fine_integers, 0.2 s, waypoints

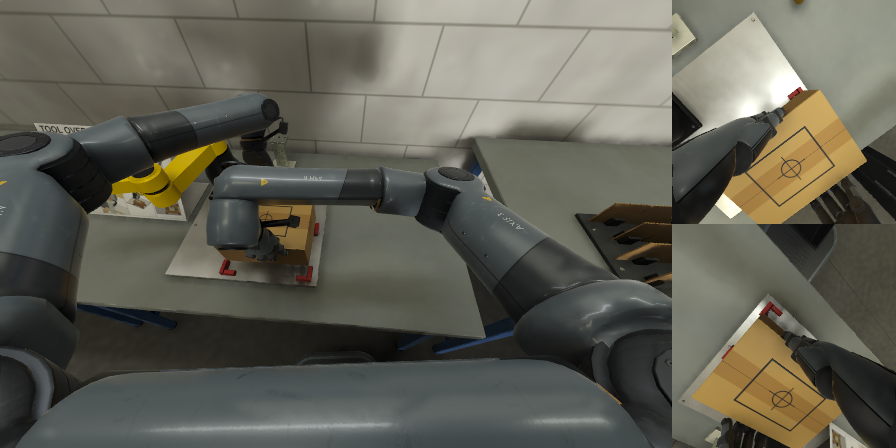R 455 156 192, 91 2 -42, -42 16 -89, 27, tips 59 103 74, 33 143 97, 6 152 103, -22 142 99. L 515 173 201, -90 4 -43, -42 9 90, 29, tips 59 -103 74, 33 -143 97, 6 -154 100, -22 -145 96. Base. Head -2 55. Camera 123 0 656, 57 -2 -82, -3 -100 0
45510,15618,19204,-13768,16031,-8578,2749,5871,10313,7391,3330,14254,9670,560,15170,10269,-2162,14203,9944,51524,17266,20077,14355,-16030,-9531,2869,5853,-10310,7408,3332,-14273,9651,560,-15385,10033,-2199,-14522,9572,0,0,0,-299,9593

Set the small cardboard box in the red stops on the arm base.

46916,16912,18794,-12614,16034,-9205,1274,5975,10212,7489,3232,13559,10417,560,14237,11143,-2062,13603,10544,49628,18328,19375,13167,-16010,-10280,1369,5957,-10308,7409,3140,-12828,10948,560,-13733,11559,-1999,-13222,10872,2,1,-4,-280,9580
